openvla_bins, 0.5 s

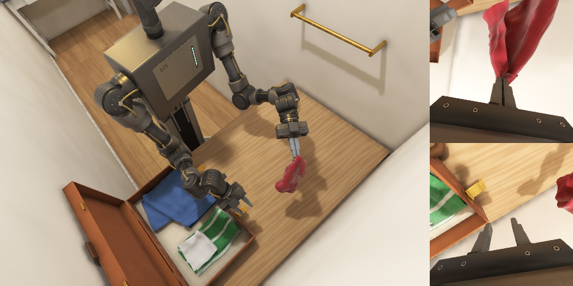R 124 266 949, 65 59 48, 72 -68 -13, 41. L 300 43 855, 8 95 -29, 99 -11 -9, 2. Base. Camera 1927, -14 -48 -87

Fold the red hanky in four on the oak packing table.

128 128 128 128 128 128 94 128 128 128 128 128 128 4 128 128 128
